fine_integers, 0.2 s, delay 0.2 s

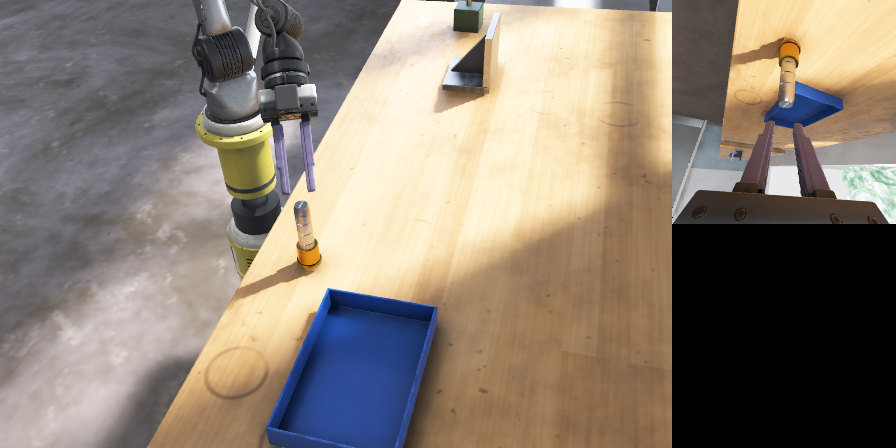R 295 -380 158, 28 -67 -69, 92 38 0, 24. Camera 638 -1101 762, -29 70 -65, 95 30 -9
29461,-38026,15818,13371,20075,-5707,2399

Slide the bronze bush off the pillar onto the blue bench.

29479,-38050,15835,13369,20064,-5715,5560
